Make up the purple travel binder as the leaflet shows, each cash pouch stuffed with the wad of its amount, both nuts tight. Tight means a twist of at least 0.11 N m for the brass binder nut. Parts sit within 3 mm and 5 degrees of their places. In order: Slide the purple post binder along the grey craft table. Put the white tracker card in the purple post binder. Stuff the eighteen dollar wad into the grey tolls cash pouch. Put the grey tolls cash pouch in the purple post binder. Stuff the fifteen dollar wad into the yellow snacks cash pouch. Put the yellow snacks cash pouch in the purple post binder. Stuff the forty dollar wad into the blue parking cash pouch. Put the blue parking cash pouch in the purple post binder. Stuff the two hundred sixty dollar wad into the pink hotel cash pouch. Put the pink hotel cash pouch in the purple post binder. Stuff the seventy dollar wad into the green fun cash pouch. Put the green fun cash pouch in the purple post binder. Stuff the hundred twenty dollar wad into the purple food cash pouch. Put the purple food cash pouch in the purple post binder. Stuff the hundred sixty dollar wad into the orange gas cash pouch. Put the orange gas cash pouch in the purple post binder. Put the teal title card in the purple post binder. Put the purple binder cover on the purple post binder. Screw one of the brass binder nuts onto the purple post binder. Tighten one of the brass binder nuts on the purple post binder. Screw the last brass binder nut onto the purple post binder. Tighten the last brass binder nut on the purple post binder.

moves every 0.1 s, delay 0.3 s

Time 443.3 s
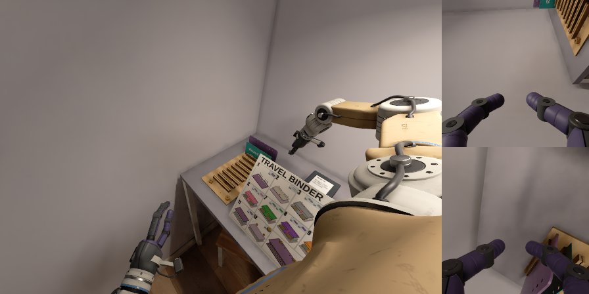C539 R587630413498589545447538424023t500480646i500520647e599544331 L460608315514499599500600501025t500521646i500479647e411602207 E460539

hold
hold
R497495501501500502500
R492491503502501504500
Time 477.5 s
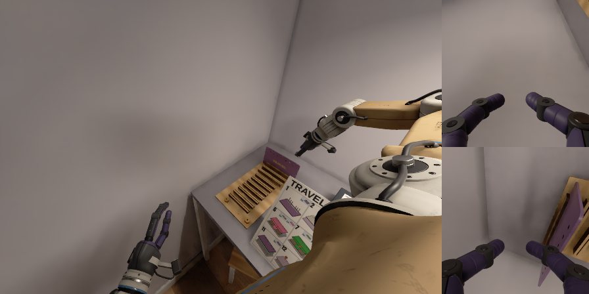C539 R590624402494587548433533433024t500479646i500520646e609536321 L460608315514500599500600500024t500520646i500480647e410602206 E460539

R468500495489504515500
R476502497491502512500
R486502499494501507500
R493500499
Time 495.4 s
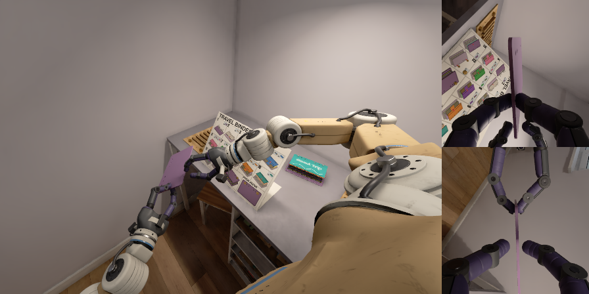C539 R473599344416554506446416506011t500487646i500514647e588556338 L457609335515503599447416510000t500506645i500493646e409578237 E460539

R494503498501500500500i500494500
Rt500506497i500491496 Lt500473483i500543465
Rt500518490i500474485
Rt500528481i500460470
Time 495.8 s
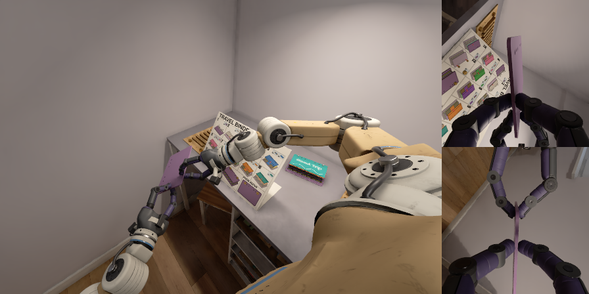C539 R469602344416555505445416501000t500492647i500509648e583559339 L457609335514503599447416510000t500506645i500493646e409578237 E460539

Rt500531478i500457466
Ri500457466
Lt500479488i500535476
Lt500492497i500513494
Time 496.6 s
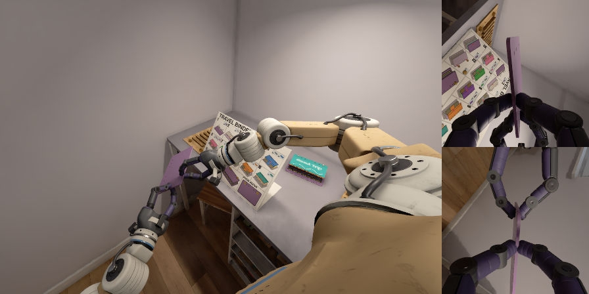C539 R469602344416555505445416501000t500495645i500508646e583559340 L457609335515503599447416510000t500507645i500492646e409578237 E460539

Li500487500
Lt500507501i500491500
Li500497500
Li500501500
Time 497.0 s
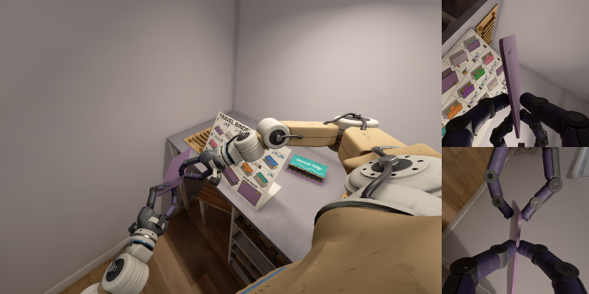C539 R468602344416555505445416501000t500495645i500508646e583559340 L457609335515503599447416510020t500519645i500482647e409578237 E460539

R500498499
R502498504 L500499495e499504497
R505495509502499499500 L499499491e496506493
R514487512507497497500 L498498485e493507489
R524478514512495494500 L497497482e492505489
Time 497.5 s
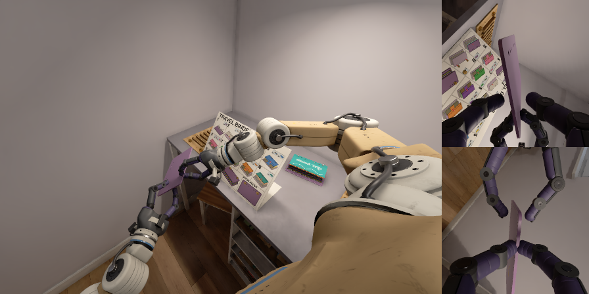C539 R469602345417555505445416501000t500495645i500508646e583559340 L457609335515503599447416510024t500520646i500480646e409579237 E460539

R535470517516493491500 L498498484
R543464520520492489500 L499499488
R547462521522492488500 L500499493
R549462522523493487500
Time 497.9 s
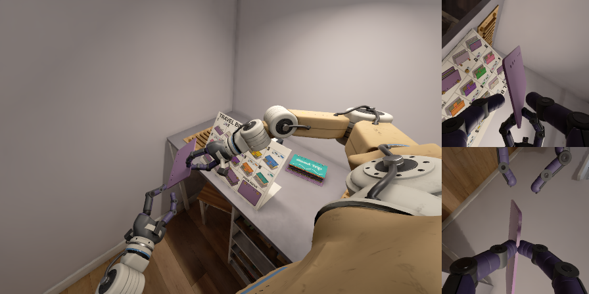C539 R478594351421560508439422484000t500495645i500508646e589551338 L456609329515503599447416510024t500520646i500480646e406581233 E460539

R550465522523494486500
R551468522523495486500 L499498499
R554471522523496485500t500529481i500456465
R555474522523498485500 L499498498500500499500
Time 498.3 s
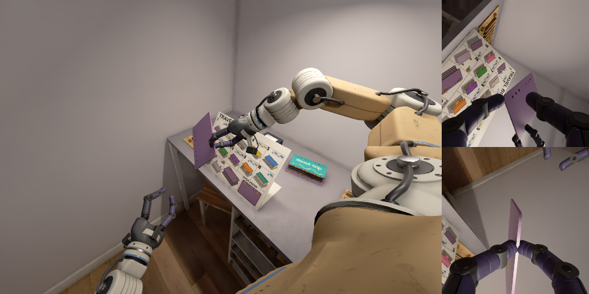C539 R499580362430568522431443456000t500495645i500508646e599539332 L456609328515503599447416510024t500520646i500480646e405581232 E460539

R557478522522500485500 L500499497499500495500
R558483522522502484500e520490472 L501499496499500488500
R560489522522504483500e519493470 L502499494497500477500
R559495521520506484500 L503498492496499466500
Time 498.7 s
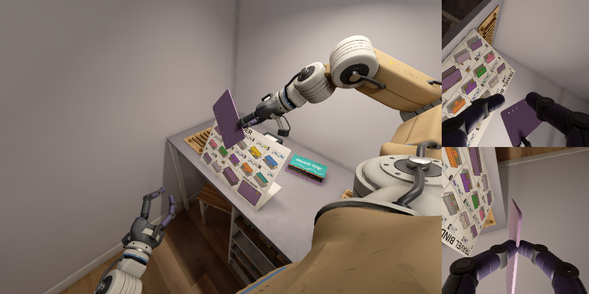C539 R522569372443571542424475440000t500495645i500508646e608533321 L456609328515503599445417511024t500520646i500480646e405581232 E460539

R559503520518509483500 L503498491495499458500
R558512517516511482500 L503499490494499454500
R556521515513512481500 L503499490494500452500e503514486
R553528514511513481500 L503498490494499451500e504514487
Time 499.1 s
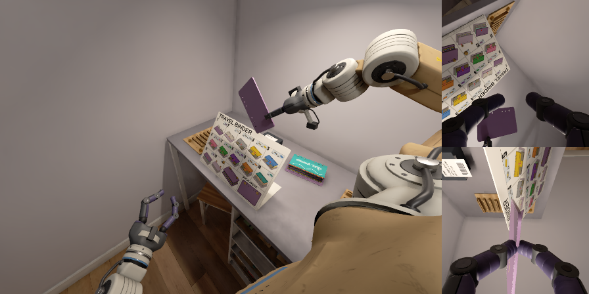C539 R547568383464566566418511444000t500495645i500508646e616530308 L457609326515501599414451514024t500520646i500480646e405586227 E460539

R550535512508514481500 L503498490494499451500e505514486
R548541509505515480500 L504498490494500450500e506514485
R543546505503515480500 L503499491494500451500
R540550503501514479500 L503499491493500451500
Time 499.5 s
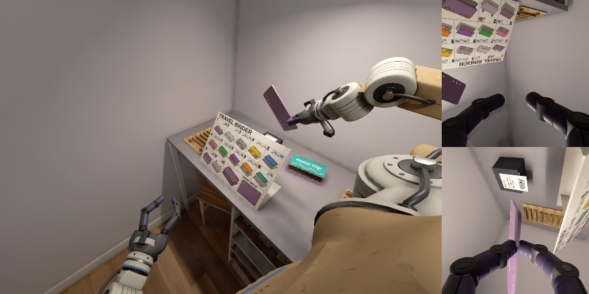C539 R571579390494561579417541463000t500495645i500508646e618529302 L458608322514500599403520514024t500520646i500480646e406592221 E460539

R537554501500512478500 L503498490493500450500
R534555498499511477500 L503498490493500451500
R533558495498509476500 L503499491494500455500e506509488
R531558494497507476500 L503499492495500461500
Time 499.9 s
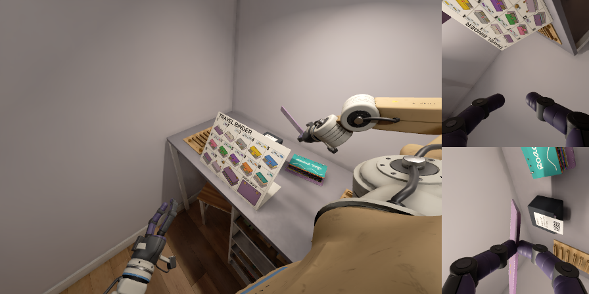C539 R588599393527556579427565478000t500495645i500508646e614532312 L460608319514500599440580509024t500520646i500480646e409598214 E460539

R532559492497505474500 L502499494496500471500
R531558489499502473500 L501498495498500481500
R529552487501498474500 L500498496499500491500
R526542487502496476500 L500499497
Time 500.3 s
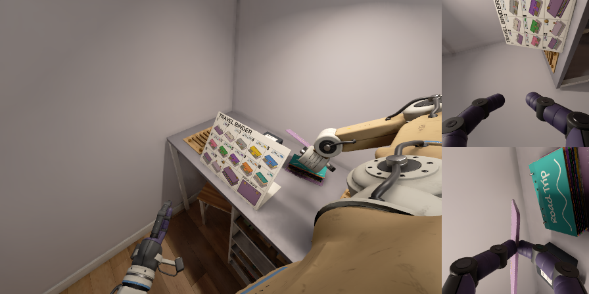C539 R603623391552545573452586482000t500495645i500508646e604543327 L461608316514500599492600501024t500520646i500480646e411601209 E460539

R517526490503495482500
R510516492502496489500
R504507495501498495500
hold
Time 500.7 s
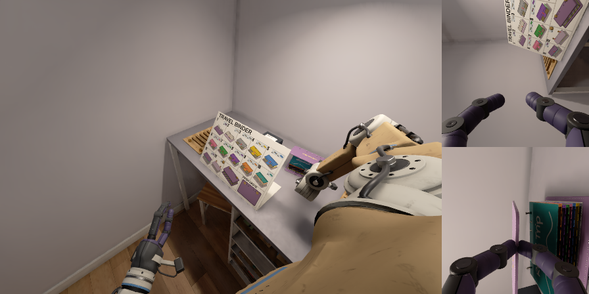C539 R614641388561524576483597483000t500495645i500508646e592561333 L461608316514500599500600500024t500520646i500480646e412602207 E460539

R500498498
hold
hold
R500499499500499501500
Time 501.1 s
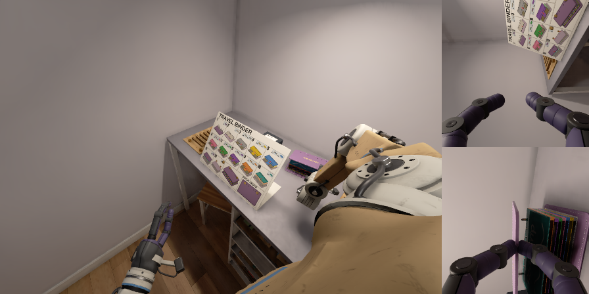C539 R615643387560520577488598483000t500495645i500508646e590564333 L461608316514500599500600500024t500520646i500480646e412602208 E460539

R501500499500497503500
R501502499499496504500
R501502499499496504500
R500502499499498503500
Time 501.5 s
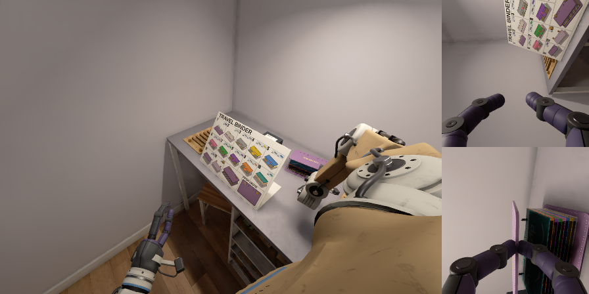C539 R615643387558522578487598483000t500495645i500508646e590563334 L461608316514500599500600500024t500520646i500480646e412602208 E460539

R500501499
R499501498
R499500497
R499500498i500456464
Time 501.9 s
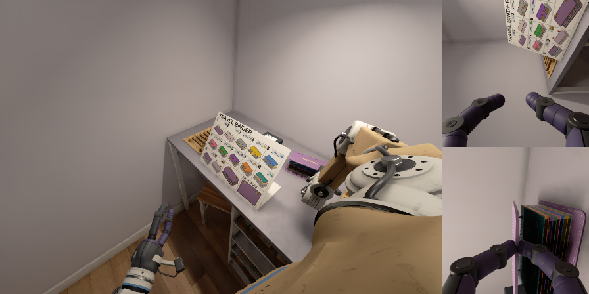C539 R615645387555525580483597481000t500495645i500508646e589562335 L461608316514500599500600500024t500520646i500480646e412602208 E460539

R500501498500500501500
R501500499497500502500
R501499500494500504500
R501499500491500506500
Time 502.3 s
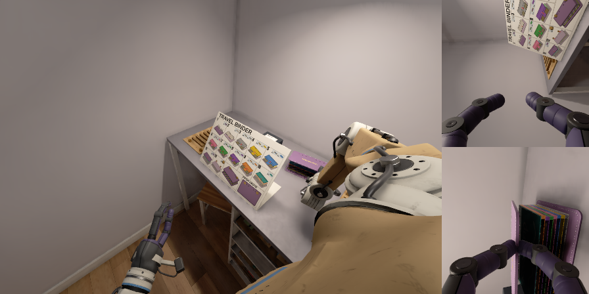C539 R615646387555526580483597481000t500495645i500508646e588563335 L461608316514500599500600500024t500520646i500480646e412602208 E460539

R501500499489500508500
R501502499487500510500
R500502499486500511500
R500501499486499510500t500527482i500455463
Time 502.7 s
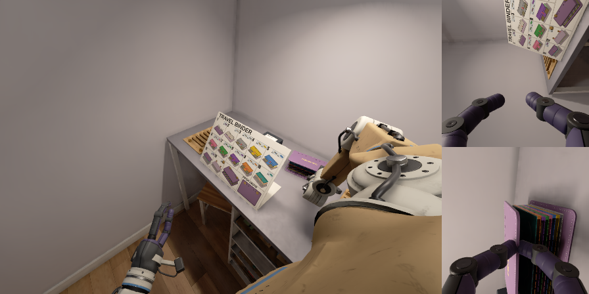C539 R615647387552539576476592470000t500495645i500508646e592557335 L461608316514500599500600500024t500520646i500480646e412602208 E460539

R500500499488499509500
R500500499491500507500
R499500499494500504500t500525484i500454460
R500499498
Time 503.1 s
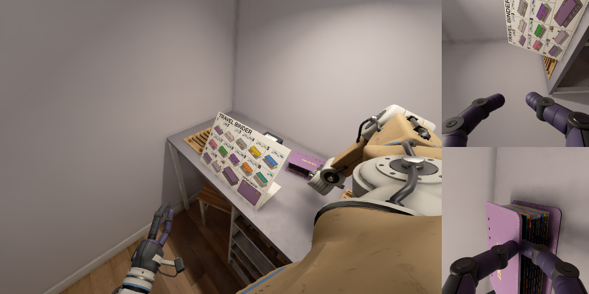C539 R615649387546559567464581453000t500497644i500510648e600549330 L461608316514500599500600500024t500520646i500480646e412602208 E460539

hold
hold
hold
R499498498501500500500
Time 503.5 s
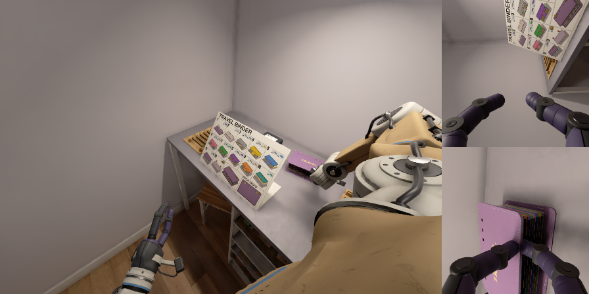C539 R615649387544563564462577450000t500497644i500510648e601548329 L461608316514500599500600500024t500520646i500480646e412602208 E460539

R499497498503500499500
R499495498507500496500t500524486i500453459
R499493499510500493500e491511506
R499491498513500491500i500453458e489515507
R499490497515500490500e487519507
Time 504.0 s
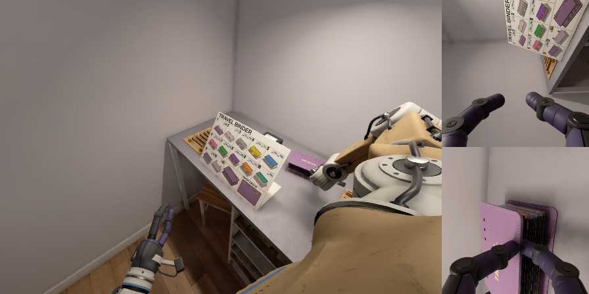C539 R615648387546559567464581454000t500497644i500510648e600549330 L461608316514500599500600500024t500520646i500480646e412602208 E460539

R499490497515500490500e486521506
R500491497513500491500t500526484i500454460e488520504
R500493498509500494500
R499495498506500496500t500528482i500455461
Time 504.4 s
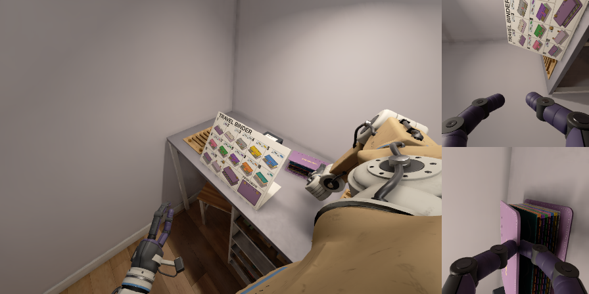C539 R615644387552538576476592470000t500495645i500508646e595556332 L461608316514500599500600500024t500520646i500480646e412602208 E460539

hold
R500497498502500499500
hold
hold
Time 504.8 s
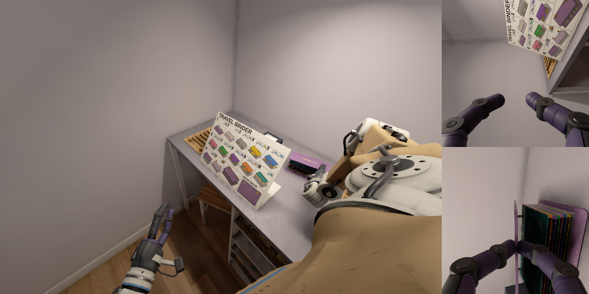C539 R615642387554527579482596479000t500494645i500507646e593560333 L461608316514500599500600500024t500520646i500480646e412602208 E460539

R499500499502500500500
R499502499504500499500
R500503499504500499500
R500503498504501499500
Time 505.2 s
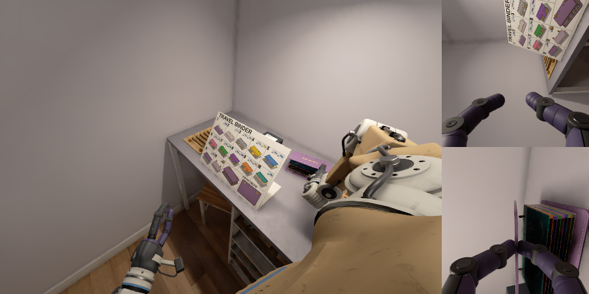C539 R615643387554526580482596481000t500494645i500507646e592560333 L461608316514500599500600500024t500520646i500480646e412602208 E460539

R500502498
R500501498
R499500497
hold
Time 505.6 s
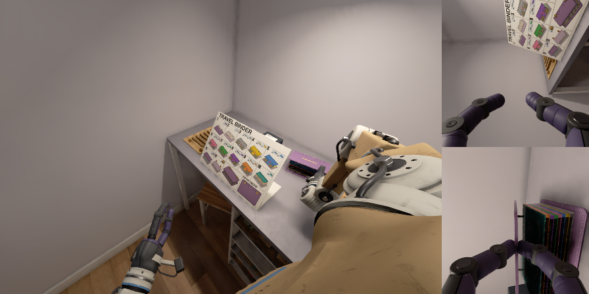C539 R615644387555521581483598486000t500494645i500507646e590565333 L461608316514500599500600500024t500520646i500480646e412602208 E460539

R499499497
R499499498
hold
R499498500
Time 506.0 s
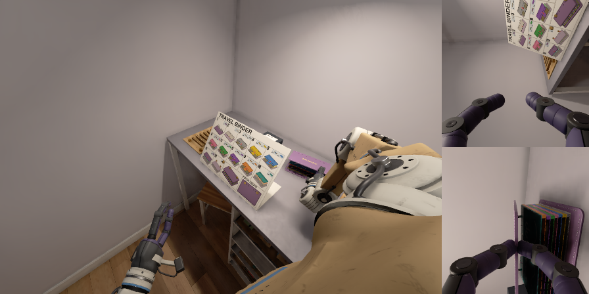C539 R615645387555521581483598486000t500494645i500507646e590566333 L461608316514500599500600500024t500520646i500480646e412602208 E460539

R500499500500500501500
R501500499498500502500
R501500499495500503500
R501499500493499505500
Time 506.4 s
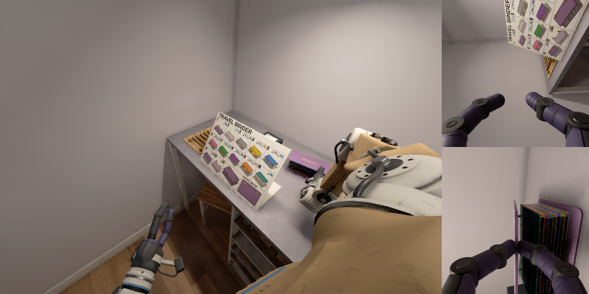C539 R614646387555522580483597486000t500494645i500507646e590566333 L461608316514500599500600500024t500520646i500480646e412602208 E460539

R501500500490499508500
R501500500487500510500
R501501499485500510500
R501501499485500510500
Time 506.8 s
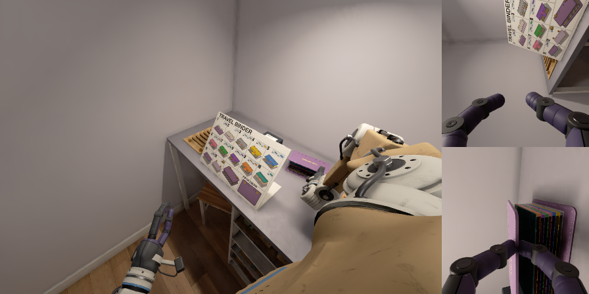C539 R615647387553533578476594476000t500495645i500508646e593561333 L461608316514500599500600500024t500520646i500480646e412602208 E460539

R500501500486500510500t500526484
R500500500487500510500
R500500499490500507500
R500499498494500504500
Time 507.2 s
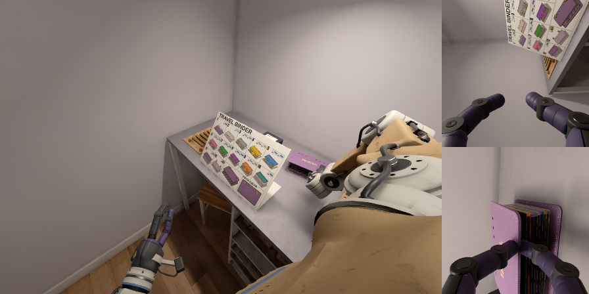C539 R615648388547554569464584459000t500496644i500509647e600551330 L461608316514500599500600500024t500520646i500480646e412602208 E460539

R500499498497500503500t500525485i500453458
hold
hold
R500498498501500499500
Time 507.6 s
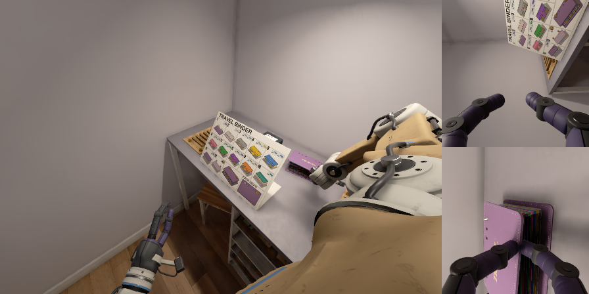C539 R615649387543564564458577451000t500496644i500509647e602548328 L461608316514500599500600500024t500520646i500480646e412602208 E460539

R500497498502500498500
R499495498505499496500t500524486
R499494498508499494500
R499493498512500492500
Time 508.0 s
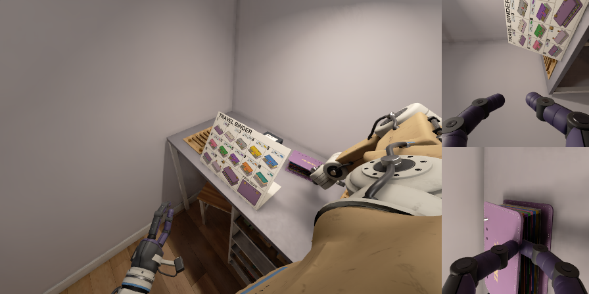C539 R615648387544562564459578452000t500496644i500509647e602548328 L461608316514500599500600500024t500520646i500480646e412602208 E460539

R499492498513500491500i500453457
R500491498514500490500
R500491498514500490500
R499492497513500491500
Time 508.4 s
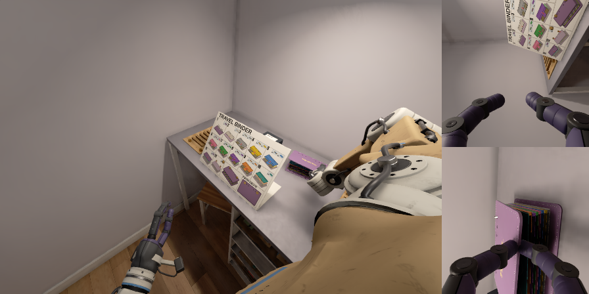C539 R615646387549547573468588464000t500495645i500508647e599553330 L461608316514500599500600500024t500520646i500480646e411602208 E460539

R498493497511499492500t500527483i500455459
R499494498508499494500
R499495498505500497500
hold
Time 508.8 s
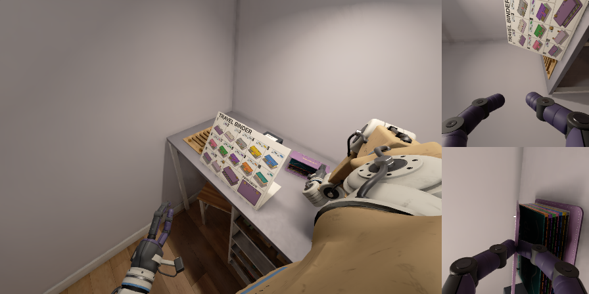C539 R615643387554527580480596481000t500494646i500507646e593561332 L461608316514500599500600500024t500520646i500480646e411602208 E460539

Rt500528482i500456461
R500498498501500500500
hold
hold
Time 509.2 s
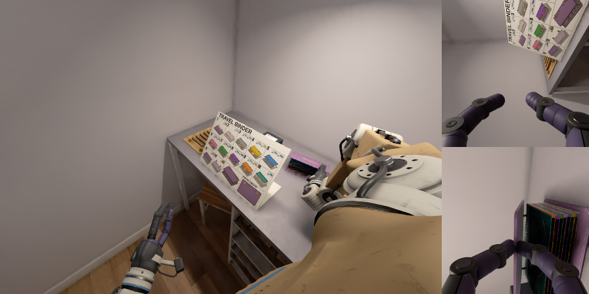C539 R615642387555523581483597485000t500494646i500507645e592563333 L461608316514500599500600500024t500520646i500480646e411602208 E460539

R499498498502500498500
R499499498503500497500
R499500497506500494500
R498501497508500493500
